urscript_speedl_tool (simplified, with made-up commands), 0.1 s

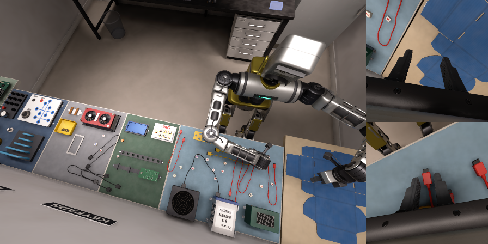R 390 1058 184, 18 90 40, 91 1 -42, 25. L 612 881 22, -3 100 -9, 99 4 14, 51. Base. Camera 1935, -5 94 34, 100 5 0

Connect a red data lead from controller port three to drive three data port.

right: speedl(in_tool([-0.012, 0.006, 0.025, 0.00, 0.00, 0.00]), a=5)
right: rq_move(197)
left: speedl(in_tool([0.000, 0.000, 0.000, 0.00, 0.00, 0.00]), a=5)
left: rq_move(137)
set_base([0.000, 0.000, 0.00])
